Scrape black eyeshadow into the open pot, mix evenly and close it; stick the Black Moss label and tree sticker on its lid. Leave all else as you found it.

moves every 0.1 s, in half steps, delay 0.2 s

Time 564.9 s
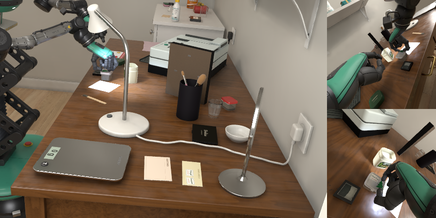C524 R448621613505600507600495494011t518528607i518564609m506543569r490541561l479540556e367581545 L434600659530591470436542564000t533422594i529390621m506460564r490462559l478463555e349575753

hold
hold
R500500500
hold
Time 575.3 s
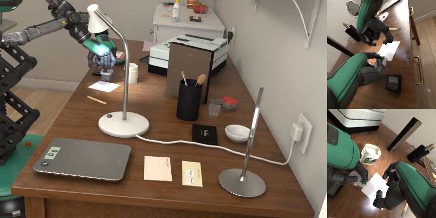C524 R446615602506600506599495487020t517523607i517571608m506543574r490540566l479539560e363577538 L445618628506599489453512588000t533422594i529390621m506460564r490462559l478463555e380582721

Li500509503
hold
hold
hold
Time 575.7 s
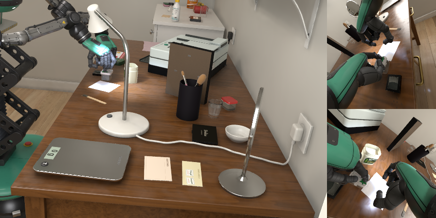C524 R446615602506600506599495487020t517523607i517571608m506543574r490540566l479539560e363577538 L445618628506599489453512588000t533422594i529390621m506460564r490462559l478463555e380582721

hold
hold
hold
hold
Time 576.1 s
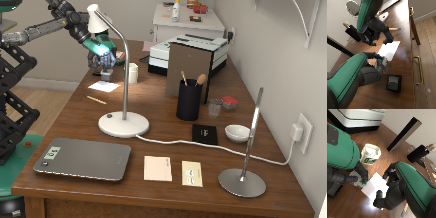C524 R446615602506600506599495487020t517523607i517571608m506543574r490540566l479539560e363577538 L445618628506599489453512588000t533422594i529390621m506460564r490462559l478463555e380582721

hold
Li499509503
hold
hold
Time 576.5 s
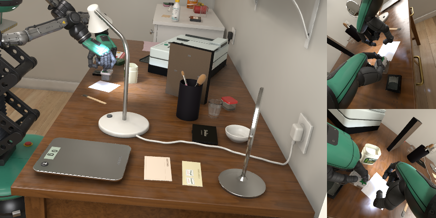C524 R446615602506600506599495487020t517523607i517571608m506543574r490540566l479539560e363577538 L445618628506599489453512588000t533422594i529390621m506460564r490462559l478463555e380582721

hold
hold
hold
hold
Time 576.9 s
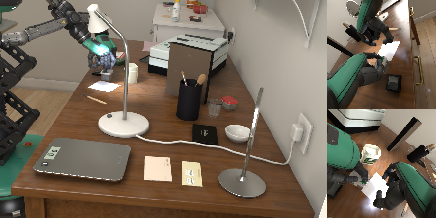C524 R446615602506600506599495487020t517523607i517571608m506543574r490540566l479539560e363577538 L445618628506599489453512588000t533422594i529390621m506460564r490462559l478463555e380582721

hold
hold
hold
hold
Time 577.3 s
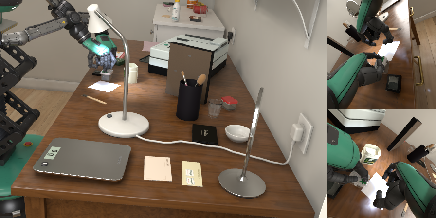C524 R446615602506600506599495487020t517523607i517571608m506543574r490540566l479539560e363577538 L445618628506599489453512588000t533422594i529390621m506460564r490462559l478463555e380582721

hold
hold
hold
hold
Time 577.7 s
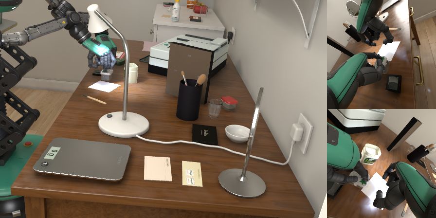C524 R446615602506600506599495487020t517523607i517571608m506543574r490540566l479539560e363577538 L445618628506599489453512588000t533422594i529390621m506460564r490462559l478463555e380582721

hold
hold
hold
hold
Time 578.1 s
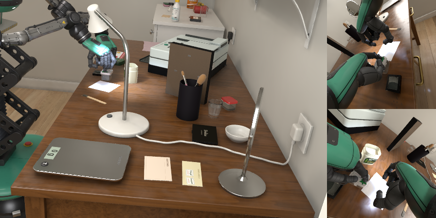C524 R446615602506600506599495487020t517523607i517571608m506543574r490540566l479539560e363577538 L445618628506599489453512588000t533422594i529390621m506460564r490462559l478463555e380582721

Li499509502
hold
hold
Li500509503
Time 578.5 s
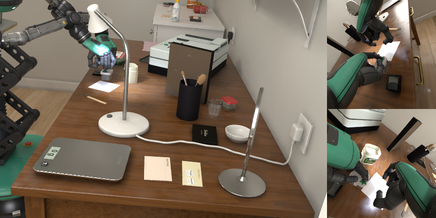C524 R446615602506600506599495487020t517523607i517571608m506543574r490540566l479539560e363577538 L445618628506599489453512588000t533422594i529391621m506460564r490462559l478463555e380582721

hold
hold
L498510503
L498508503
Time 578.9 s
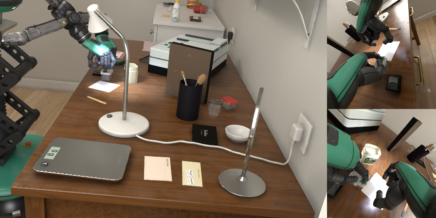C524 R446615602506600506599495487020t517523607i517571608m506543574r490540566l479539560e363577538 L445618628506599489453512588000t533422594i529390621m506460564r490462559l478463555e380582721

L498504503
L497502501
L499500502
L499498502
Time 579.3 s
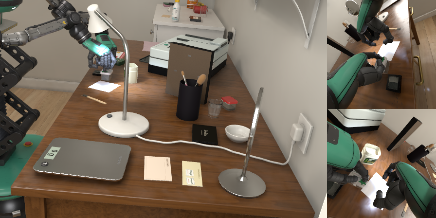C524 R447615602506600506599495487020t517523607i517571608m506543574r490540566l479539560e363577538 L445617628505599490453511588000t533422594i529391621m506460564r490462559l478463555e381582721

L499496502i499505502
L499494502
L499492502
L500488500
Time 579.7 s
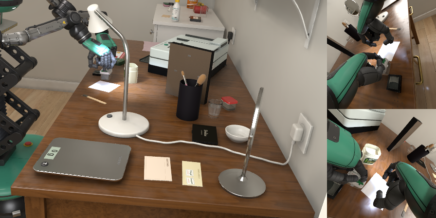C524 R447615602506600506599495487020t517523607i517571608m506543574r490540566l479539560e363577538 L445616629505600492453509588000t533422594i529397624m506460564r490462559l478463555e381581720

L500486500i500494498
L502486501i501492497
L507494508
L512500516
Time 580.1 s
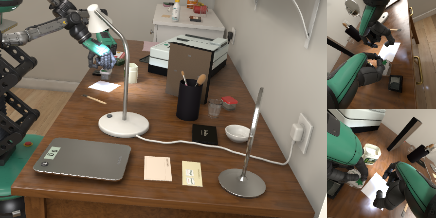C524 R447615602506600506599495487020t517523607i517571608m506543574r490540566l479539560e363577538 L445614629504600492453509588000t533422594i528398624m506460564r490462559l478463555e382581720

R500500500 L514504520i500499500
L512502519i500499500
L507502511
hold
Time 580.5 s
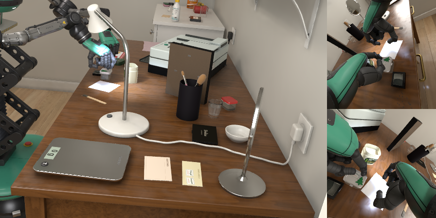C524 R447615602505600506599495487020t517523607i517571608m506543574r490540566l479539560e363577538 L447614632504600492453509588000t533422594i529391621m506460564r490462559l478463555e382580722

hold
hold
hold
hold
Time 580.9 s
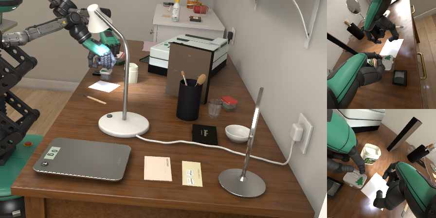C524 R447615602505600506599495487020t517523607i517571608m506543574r490540566l479539560e363577538 L448614633504600492453509588000t533422594i529390621m506460564r490462559l478463555e382580722

hold
hold
L495506509
L491512516
